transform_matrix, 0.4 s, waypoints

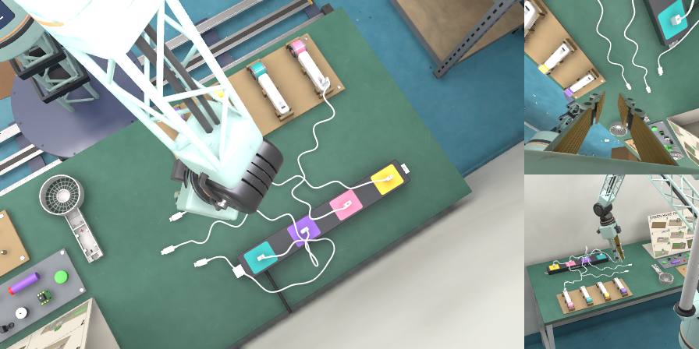R 663 203 144, -28 -24 -93, 74 -68 -5, 34. Base. Camera 870 241 1024, -17 11 -98, 52 86 1
matrix: 0.617 0.736 -0.279 0.663 0.698 -0.675 -0.239 0.203 -0.364 -0.047 -0.930 0.144; gripper: 0.034
base: 0.000 0.000 0.000

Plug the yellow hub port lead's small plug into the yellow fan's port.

matrix: 0.430 0.861 -0.272 0.679 0.703 -0.508 -0.498 0.162 -0.567 0.023 -0.824 0.122
